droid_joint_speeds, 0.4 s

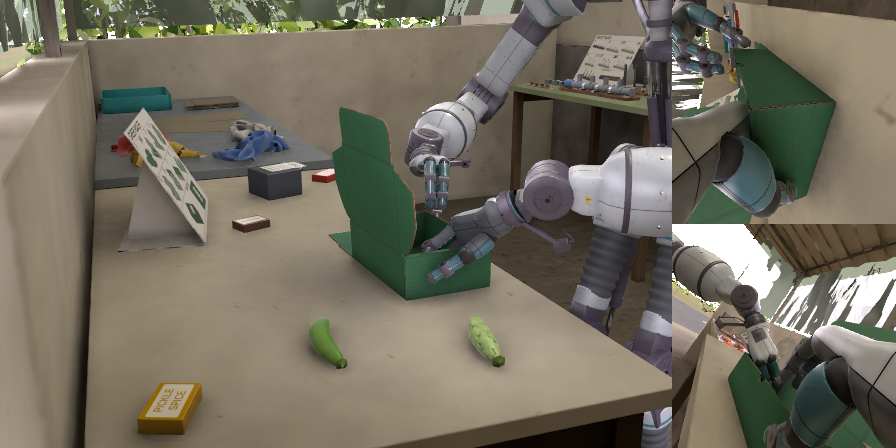R joints 0 48 -21 118 111 -21 -77, 478 -129 871, 39 54 -74, 43 61 67, 62, tips 21 17 153, 30 99 154, 6 99 155. L joints 34 41 -50 107 53 -31 -82, 633 57 824, 79 -13 -60, 22 97 8, 4, tips 21 -40 153, 31 -65 154, 6 -64 152. Torso joints 547. Base. Camera 1411 1057 1285, -48 -83 -28, -86 51 -3

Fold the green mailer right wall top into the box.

[0.02, 0.00, -0.01, 0.00, -0.01, 0.00, 0.01, 0.48, 0.000, 0.000, 0.000, 0.000, 0.000, 0.000, 0.000, 0.000, 0.000, -0.09, -0.05, 0.01, -0.04, -0.29, 0.11, -0.07, 1.00, 0.000, 0.000, 0.000, 0.000, 0.000, 0.000, 0.000, 0.000, 0.000, -0.002, 0.000, 0.000, 0.000]
